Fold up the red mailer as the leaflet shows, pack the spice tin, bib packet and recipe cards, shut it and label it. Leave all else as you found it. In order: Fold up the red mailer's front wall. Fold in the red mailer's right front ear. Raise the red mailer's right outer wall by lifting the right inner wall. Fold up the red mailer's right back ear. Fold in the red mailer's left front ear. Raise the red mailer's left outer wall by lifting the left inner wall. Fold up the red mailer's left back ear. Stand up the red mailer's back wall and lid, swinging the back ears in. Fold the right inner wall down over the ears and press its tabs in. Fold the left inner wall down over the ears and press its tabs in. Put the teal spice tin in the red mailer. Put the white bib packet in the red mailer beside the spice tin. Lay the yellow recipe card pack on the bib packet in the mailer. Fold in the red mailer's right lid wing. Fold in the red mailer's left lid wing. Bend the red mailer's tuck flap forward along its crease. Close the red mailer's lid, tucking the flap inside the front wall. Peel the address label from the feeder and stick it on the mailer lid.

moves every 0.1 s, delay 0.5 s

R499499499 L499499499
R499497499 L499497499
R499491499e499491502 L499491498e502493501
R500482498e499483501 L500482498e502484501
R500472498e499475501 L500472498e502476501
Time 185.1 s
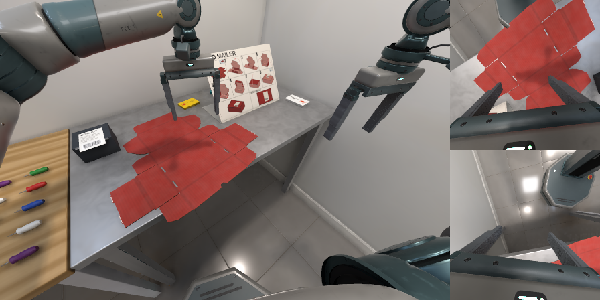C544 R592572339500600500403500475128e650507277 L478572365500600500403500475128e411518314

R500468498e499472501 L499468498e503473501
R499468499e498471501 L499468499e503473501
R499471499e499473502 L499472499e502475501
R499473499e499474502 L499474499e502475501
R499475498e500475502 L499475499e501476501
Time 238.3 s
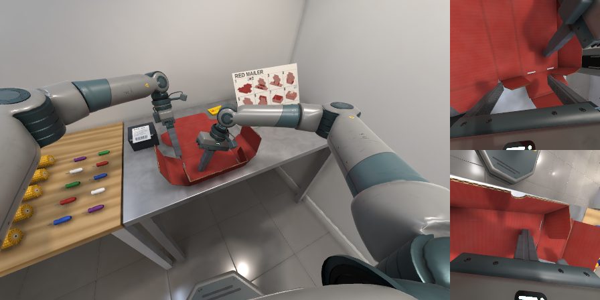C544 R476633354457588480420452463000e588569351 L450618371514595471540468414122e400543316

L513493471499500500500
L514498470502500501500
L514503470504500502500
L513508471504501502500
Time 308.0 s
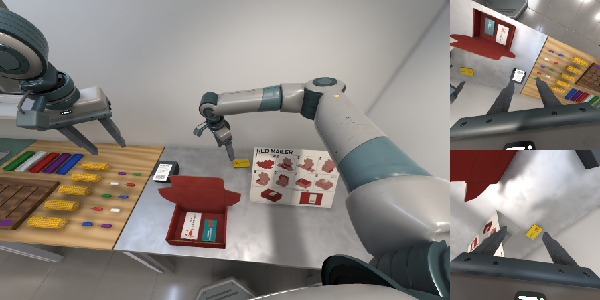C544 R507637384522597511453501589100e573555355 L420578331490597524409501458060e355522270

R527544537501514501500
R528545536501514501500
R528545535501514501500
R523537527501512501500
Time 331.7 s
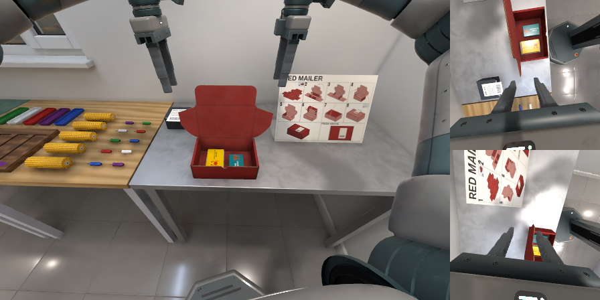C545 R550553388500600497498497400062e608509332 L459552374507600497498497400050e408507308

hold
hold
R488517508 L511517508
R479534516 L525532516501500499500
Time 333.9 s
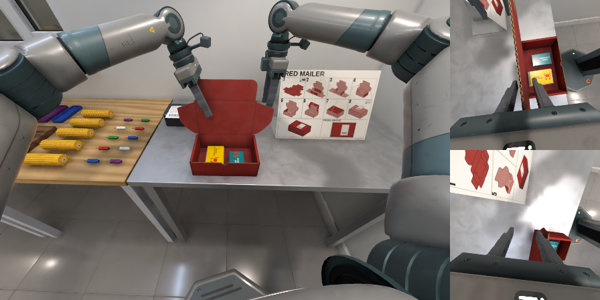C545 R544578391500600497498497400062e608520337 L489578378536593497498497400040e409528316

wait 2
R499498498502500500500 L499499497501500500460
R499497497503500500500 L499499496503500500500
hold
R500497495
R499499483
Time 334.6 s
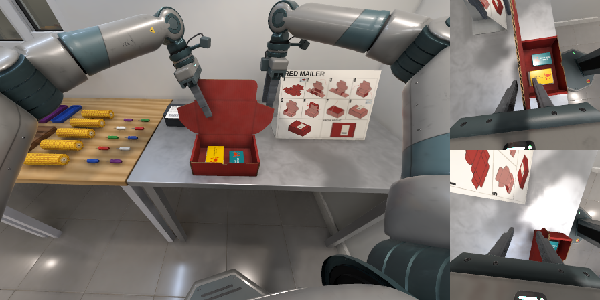C545 R544578391500600497498497400062e608520337 L489578379536593497498497400040e409528316

R497499469
R491499461
R483499461
R474499467500500502500e495495501
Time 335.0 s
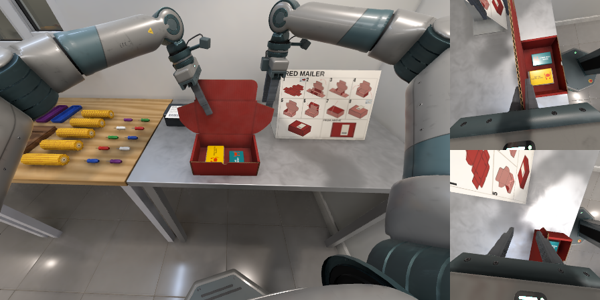C544 R544578391500600500498500400062e609519336 L489578378536593499498500400003e408527316

R467499475500500504500
R463499485499500507500
R461499493499500510500
R460499503499500512500
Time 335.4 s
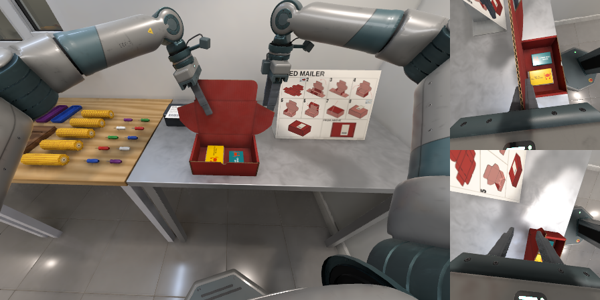C544 R542578380500600500498500400061e613519334 L488578378536593499496500400003e407528316

R462499508500500512460
R469499508500500509460e488504508
R477499504501500505460 L501499499500499500537
R487498501501501503478
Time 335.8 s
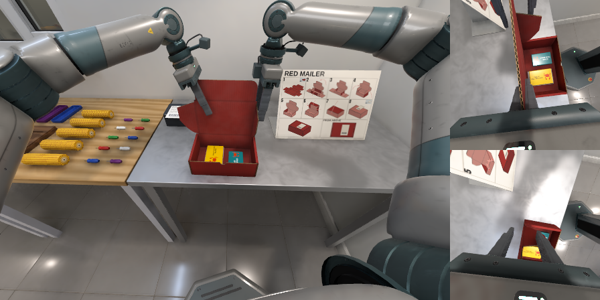C544 R530578374494600500498500400062e610518335 L488578378536593498496500400003e408528316

R494498499 L500499498
hold
R499498498500500500500
hold
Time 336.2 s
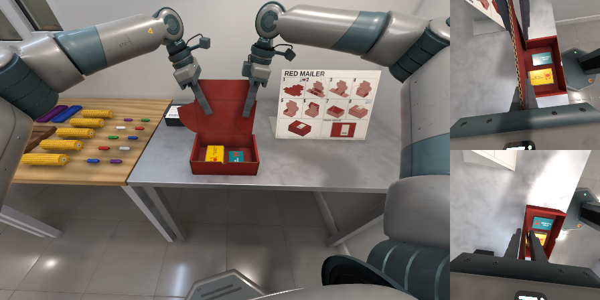C545 R519578377483599500498500400014e606520338 L488578378536593499498500400011e408527316

L495499498501500501507
L474499499501500509500
L450499500501500517506
L433498503500500522500
L428498505500500522508e500481494
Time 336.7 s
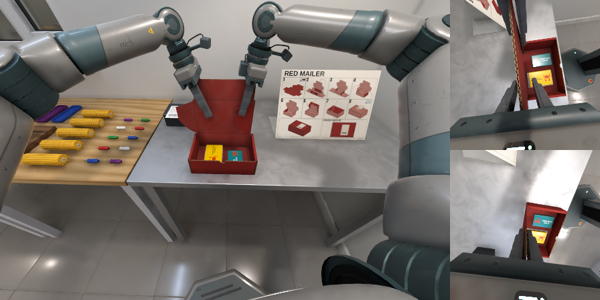C545 R518578377482598500498500400010e605519338 L489578378536593499498499400040e408527316

L429498510500500519500
L434498516500500516500
L454499529500500510500
L478499540
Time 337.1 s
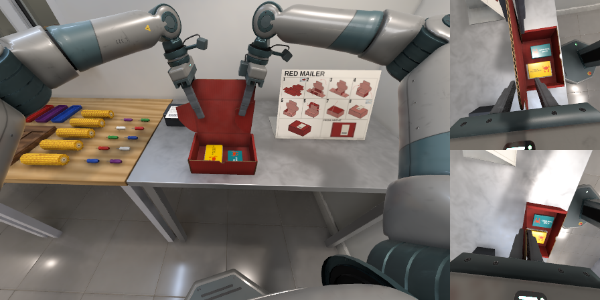C545 R518578377482598500498500400009e605519338 L475578379521598500498500400052e406523314

L509500536
L534500521
L538500500
L527499484
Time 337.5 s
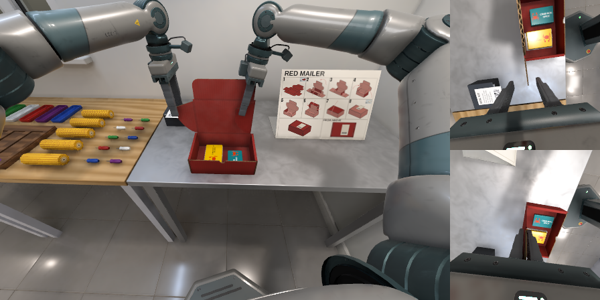C544 R518578377482598500498500400009e606519338 L453577385502600499498500400060e407519313

L511498475
L503499471
L506499468
L514499466
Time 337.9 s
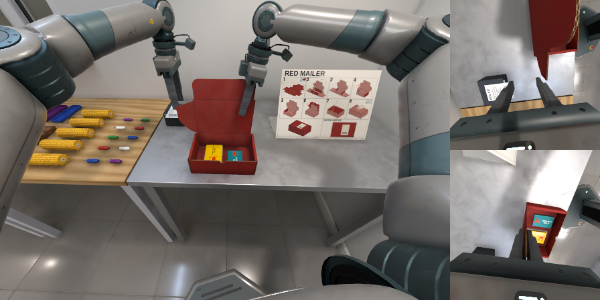C545 R518578377482598500498500400009e605519338 L460578393500600499498499400060e422522318

L523499468500500497500
L530499472499500492500
L534499481499500486500e491507500
L537500490499500481500
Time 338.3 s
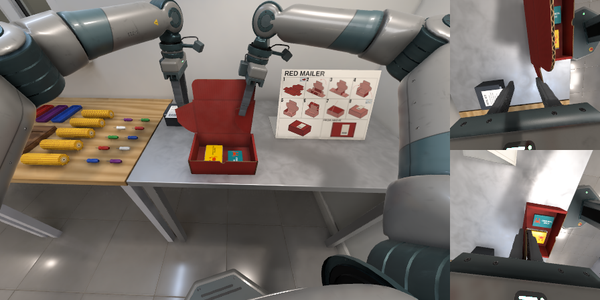C544 R518578376482598500500500400010e606519338 L463578385500600500498500400060e414519315

L539499500499500478500
L539499506499500477460
L532498507499500481460
R499499499500501501540 L523499504500499488460
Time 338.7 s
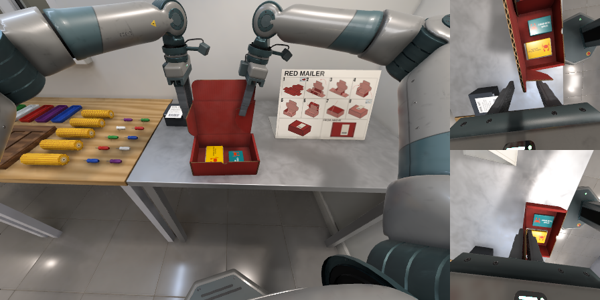C544 R518578377482598499500499400010e605520338 L472578376507600500498500400060e409519314

R499498496 L513498500500499494478
R499499492500500500540
R499499485501500500521
R499499479 L500499499
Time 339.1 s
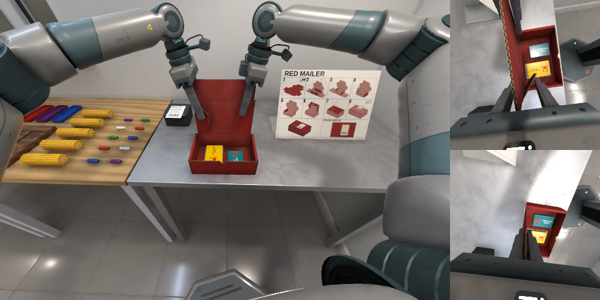C545 R518578377482598500498500400009e605519338 L485578377531595499498500400022e407526315

R499494480500500500500
R499488486500500500490 L499499499500500499540
R499472496 L499499496
R501455503500500500487e490480497 L499499493500500499540
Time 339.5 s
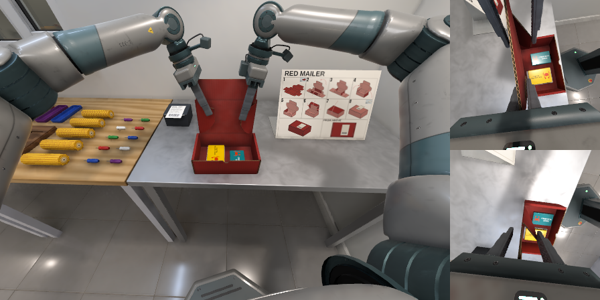C545 R518578375482598500498500400071e606519338 L489578377535594499498500400010e408527316

R516456506500500499500e501483492 L499499485501500500520
R537470504500500498496e517493487 L499498478
R555488502500500497500e530505484 L499495479
R561495500500500497490e535510482 L500490486500500501490
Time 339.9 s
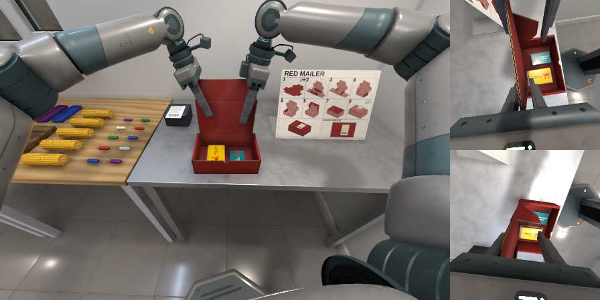C544 R518574370482598501498500400061e608518336 L489578378536593499498499400050e408527316

R552504489500500500500e538515480 L500477497499500508500
R537513474500500503489e542521477 L499464506500500517476
R520522459500500507500e543525475 L500456515500500525500
R508527451500500510500e540526474 L500457520501500529500
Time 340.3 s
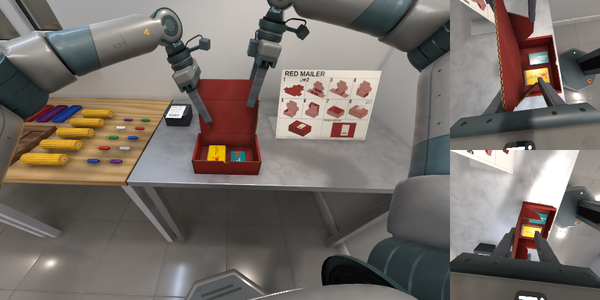C544 R528563372483599501498500400052e613514332 L489577372536593500498500400070e404526314

R496535455500500511500 L500468517501500523500
R486543463500500510500 L499482509501500514500
R479549472499499509500
R475552477499499508500
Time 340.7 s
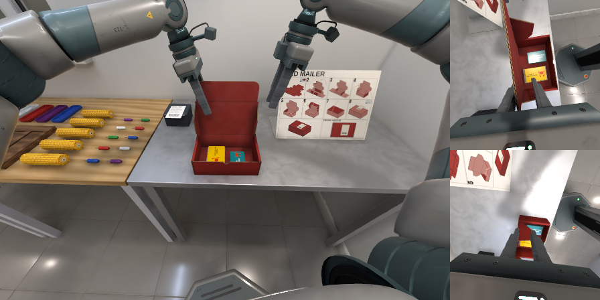C545 R543567366480598501498500400031e628521323 L488568373521598499498500400036e415516314

R480555482499500506500
R487556487500500505500e504523501
R494542492
R497522495
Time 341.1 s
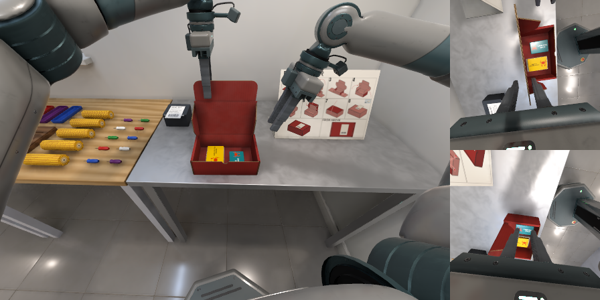C544 R539581353469595501498501400031e636530318 L488560378500600500498500400036e432509315

hold
hold
hold
hold
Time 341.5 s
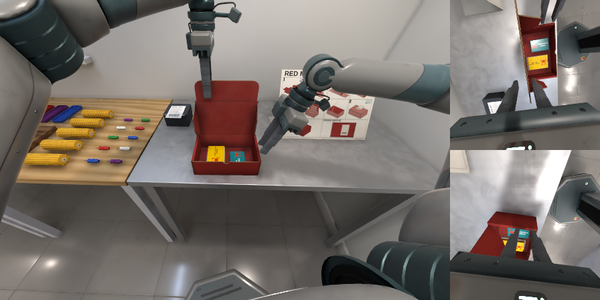C544 R534600348463593501498500400031e639538318 L488560378500600500498500400036e433509315

hold
hold
R500498499 L500499498
hold
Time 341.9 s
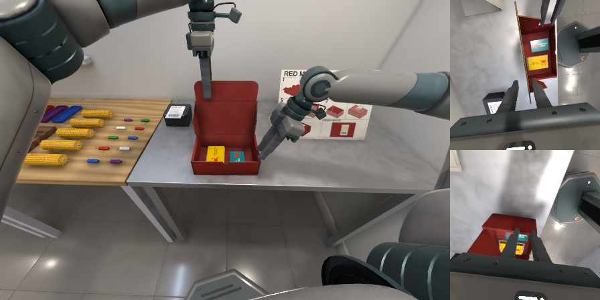C544 R534601347462593501498500400031e639539318 L488560378500600500498500400036e433509315

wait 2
R502507501 L501499494498500500464
R504514503500499500500 L502499491497499500500
R504514503 L503499492
L502500495500500500500
L501501498509500499500
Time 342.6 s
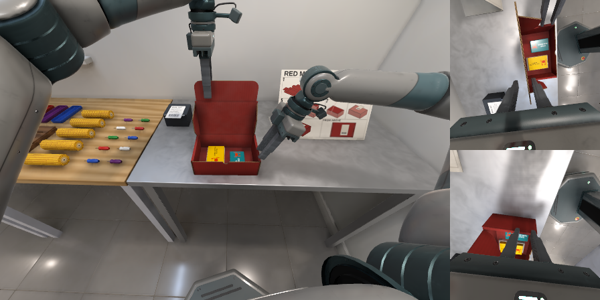C544 R534601348462593501498500400031e639539318 L488560378500600500498500400036e433509315

L500501499518500499500
L500502497525500499500
L500501497528500499500
L501502499533500500500
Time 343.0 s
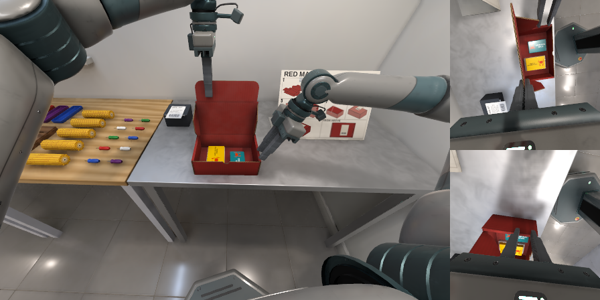C544 R535603349461592500499500400031e640541318 L489560377499600498499498400002e434509316

L501502502538500500500
L501504506542500500500
L500506511544500500500e489480483
L500508517543500501500e505486492
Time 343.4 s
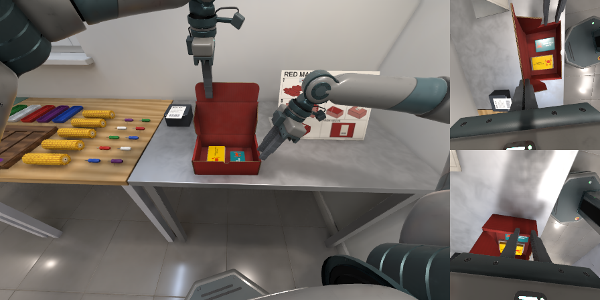C544 R535603349460592500499500400031e641541318 L489560376500597523499523403002e421504311

L500510522540500501500e514502506
L500513528536499501500e517523521
L500517534533499500500e518539530
L500516530525499500500
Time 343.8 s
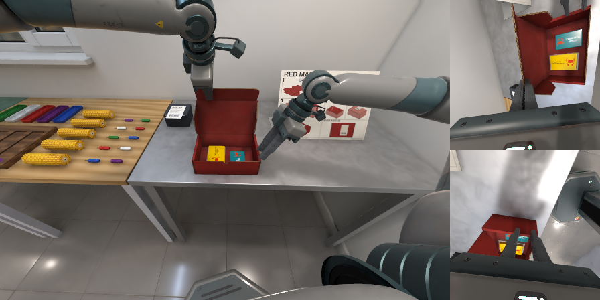C544 R535603349460592500499500400031e641541318 L489561378501575566500566425002e410497304

L500512519514499500500
L499503499498499501500
L498492478482499501500
L498487461472499501510
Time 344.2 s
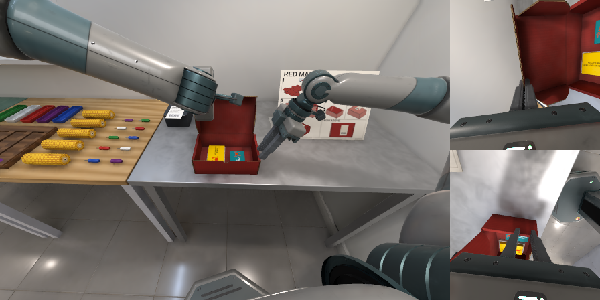C544 R535603350460592501499500400031e640541318 L490565386502536593500593464002e414502309

L498487454469499501500e489455467
L499484459473499500522e492462470
L500481468479499500500
L500474474485499500500
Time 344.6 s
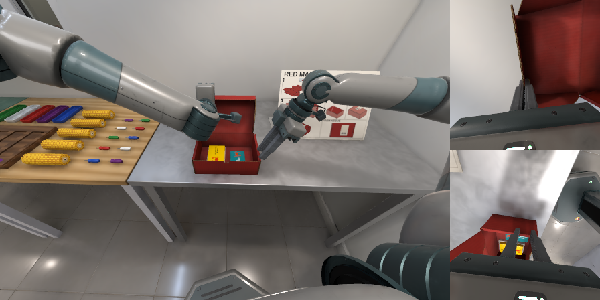C544 R535603349460592501499500400031e641541317 L490566387502530595499595470002e415505310

L500466474490500500500
L500464480487500500505e492487486
L499469494477499500500e497503502
L501477509468500500510e509514516
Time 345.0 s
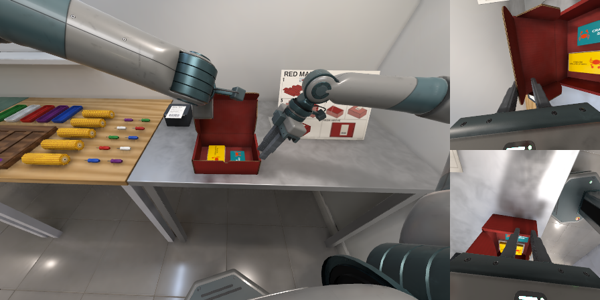C544 R535603350460592501499500400031e641541318 L489561373501559581499581441034e412491300

L505488518466500500500
L510495520468501500500
L512499520471501500506
L510502519474500500500
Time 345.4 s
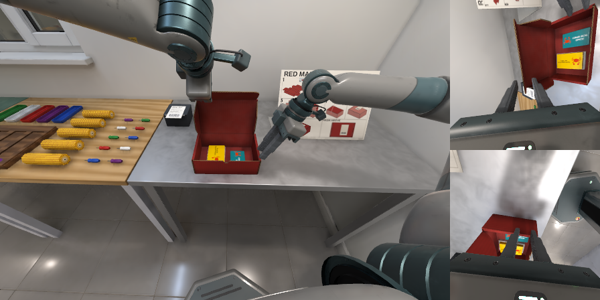C544 R535603350460592501499501400031e641541318 L489550367500572570499570428039e410486295

L508505517478500500500
L506506515480500500500
L505506514482500500500
L504506512483500500500
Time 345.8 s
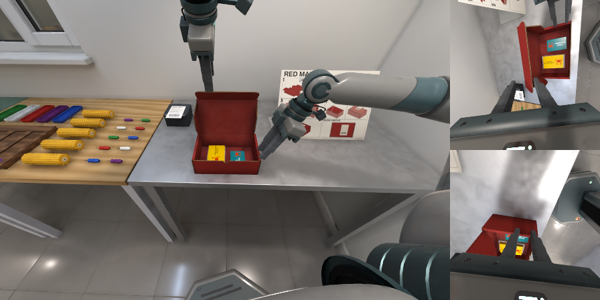C544 R535603350460592501499500400031e641541317 L492547373500593536499536407055e420492304

L503505507489500500500
hold
hold
hold
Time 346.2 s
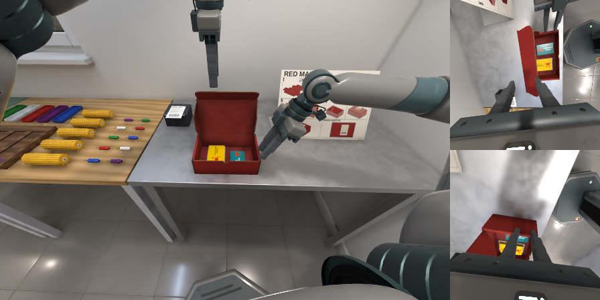C544 R535603349460592501499500400031e640541317 L495548379500600510499510401055e438501312

hold
hold
hold
L500500501
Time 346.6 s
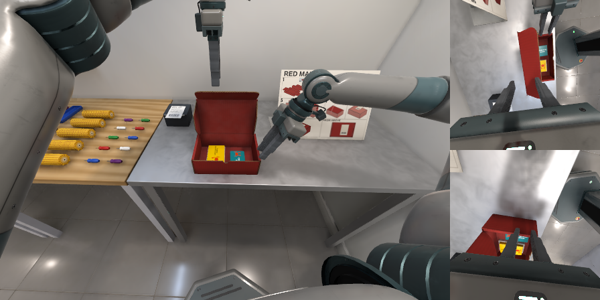C544 R535603349460592501499500400031e640541317 L495550380501600500498500400055e447505314

hold
hold
L499500500
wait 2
R501509500500501497500 L500507499
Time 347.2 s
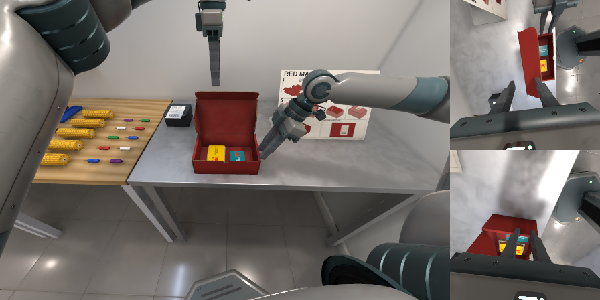C544 R535603349460592501499500400031e640541317 L495550381500600500499500400055e447505314

R502509501 L501515498
R502509502 L501522494
L500524487500501500503
L499522478
L499521470
L499521468
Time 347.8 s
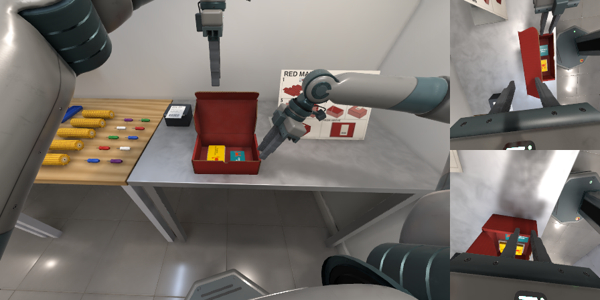C544 R535603349460592501499501400031e640541317 L495551381500600500499500400055e446506315

L499523469
L499525474499500500500
L499527478e483504500
L499529481
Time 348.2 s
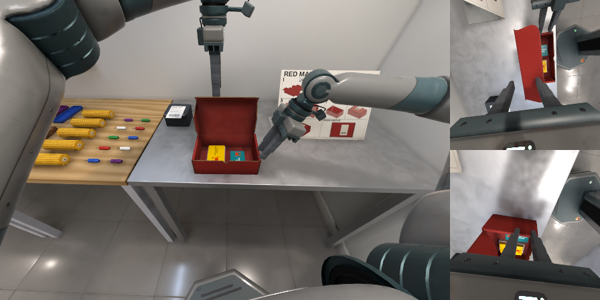C544 R535603350461592501499500400031e640541318 L496559376500600501498501400058e437507315

L499531482500500500497
L499532482505500500500
L499532483511500500500
L499530483521500500500
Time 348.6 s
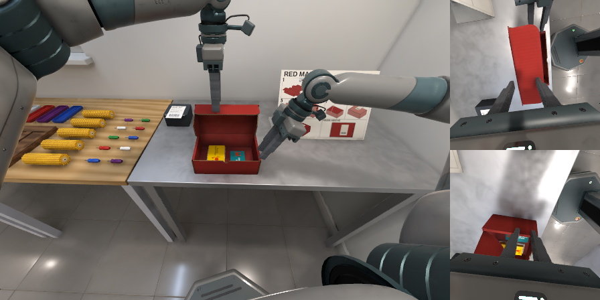C544 R535603350461592501499500400031e640541318 L496567366500600501498501400058e428507314

L499529483528500500494
L499527485531500500500
L499528487528500499500
L500525491520501499500
